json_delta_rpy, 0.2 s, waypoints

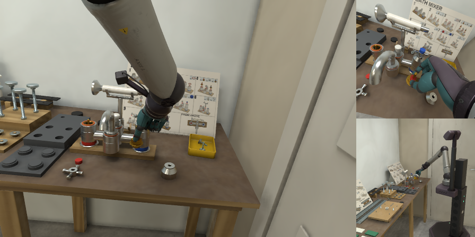R 556 -34 117, -3 36 -93, 98 19 4, 6, tips 15 31 124, 17 60 125, 7 44 66, -10 41 58, -21 40 53. Base. Camera 35 -284 407, 90 23 -36, 29 -95 12

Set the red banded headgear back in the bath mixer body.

{"arm": {"position": {"x": 3.6, "y": 22.1, "z": 70.0}, "rotation": {"roll": 0.1, "pitch": 0.1, "yaw": -2.2}, "grip": 0.00, "thumb": {"thumb_x": 3.0, "thumb_y": 16.0, "thumb_z": -5.0}, "index": {"index_x": 1.9, "index_y": -15.4, "index_z": -5.5}, "middle": {"middle_x": 0.0, "middle_y": 0.5, "middle_z": -2.4}, "ring": {"ring_x": -0.1, "ring_y": 0.5, "ring_z": -1.0}, "little": {"little_x": 0.2, "little_y": 0.5, "little_z": -1.1}}, "base": {"forward": -0.1, "left": -0.7, "turn_left": 0.0}}
